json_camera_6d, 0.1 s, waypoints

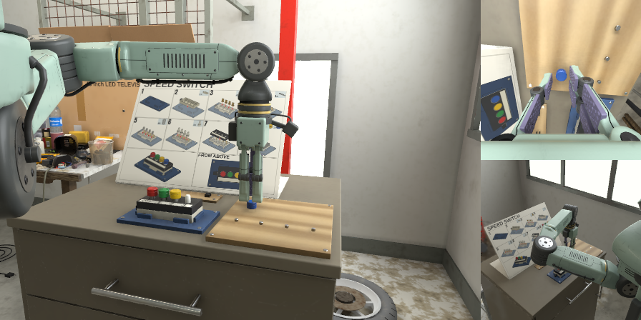R 24 60 685, -1 98 22, -18 21 -96, 28. Base. Camera 246, 1 -98 -22
{"arm": {"position": [0.024, 0.060, 0.685], "rotation": [0.983, 0.054, -0.176, -0.184, 0.213, -0.960], "gripper": 0.028}, "base": [0.000, 0.000, 0.000]}

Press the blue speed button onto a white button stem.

{"arm": {"position": [0.023, 0.066, 0.687], "rotation": [0.981, 0.052, -0.185, -0.192, 0.208, -0.959], "gripper": 0.028}, "base": [0.001, 0.000, 0.000]}
